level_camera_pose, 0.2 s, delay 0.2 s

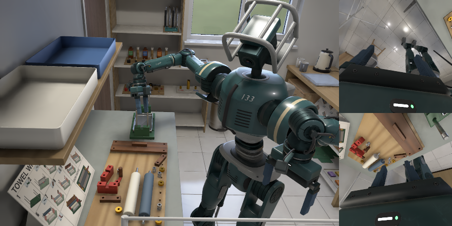R -104 652 1253, 14 91 -39, 51 27 82, 49. L 322 517 555, 0 100 0, -53 0 85, 110. Base. Camera 887, 2 47 88, 100 -4 0
R474663563514591461551527582049 L581629389500600500447500585110 B500500500

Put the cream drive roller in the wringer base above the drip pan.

R475671539518594471499530596049
